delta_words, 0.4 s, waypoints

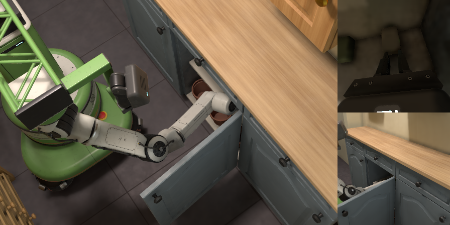R 190 1767 834, 63 65 43, 57 0 -82, 24. Camera 1793, -9 91 40, 99 10 0

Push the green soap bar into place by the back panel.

R left 21 up 27 away 9 tipaway 0 open 40
